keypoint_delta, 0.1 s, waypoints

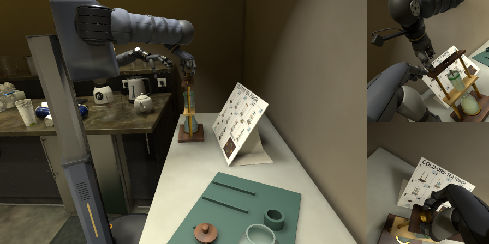R 12 200 1207, 0 100 0, 96 0 -29, 19, tips 13 29 124, 23 63 125, 6 62 125, -10 42 56, -22 42 51. L -140 192 1297, 39 83 -40, -74 54 39, 96, tips 15 12 123, 21 -106 124, 4 -106 125, -13 -107 122, -28 -104 102. Camera 1383, -3 37 93, 100 7 0

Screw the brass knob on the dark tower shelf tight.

R500500501489500505510501498t501494500i500506500m500507500r501499503l500499501 L500500500501499499501499500
